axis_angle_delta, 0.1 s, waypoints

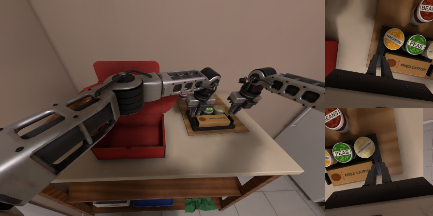R 608 -267 84, 21 5 -98, 25 -97 0, 14. L 558 -73 83, 20 5 -98, 25 -97 0, 13. Base. Head 10 38. Camera 125 15 442, 78 14 -61, 17 -98 0

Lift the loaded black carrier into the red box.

right position: 0.0 0.0 -3.1
left position: 0.0 0.0 -3.1; rotation: 0.30 0.12 -0.95 0.7
base: 0.0 0.0 0.0
head: -0.3 0.0
